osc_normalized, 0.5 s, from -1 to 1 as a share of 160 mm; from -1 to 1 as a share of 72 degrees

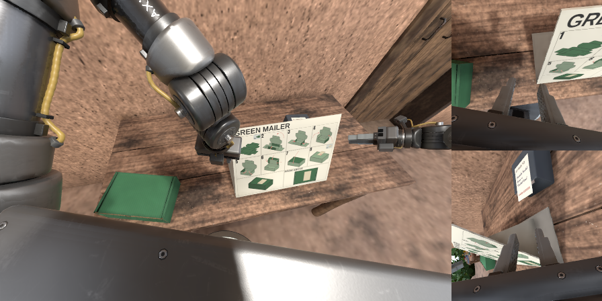R 584 -444 166, 31 77 -56, 20 -63 -75, 28. L 373 59 243, 24 0 -97, 0 -100 0, 36. Base. Head 8 55. Camera 122 10 650, 57 8 -82, 14 -99 0

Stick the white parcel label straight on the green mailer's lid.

[0.317, 0.352, -0.202, 0.334, 0.247, -0.309, 0.50, 0.000, 0.000, 0.000, 0.000, 0.000, 0.000, 0.35, 0.000, 0.000, 0.000, 0.000, 0.000]
